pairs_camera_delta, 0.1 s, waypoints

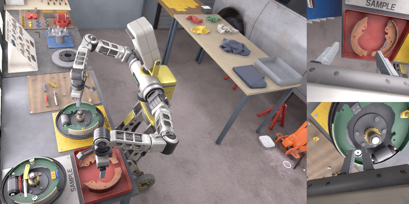R -430 4 1361, -18 71 68, 1 70 -72, 19. L -235 284 1050, -18 71 68, -30 -70 65, 90. Base. Camera 1165, 18 -71 -68

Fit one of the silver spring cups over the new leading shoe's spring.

R: position x=+32 y=+48 z=-49 rotation rx=-0.3 ry=-0.1 rz=+0.2 grip=-19 | L: position x=+0 y=+0 z=+0 rotation rx=+0.4 ry=-0.7 rz=-0.2 | base forward=+0 left=+0 turn_left=+0.0
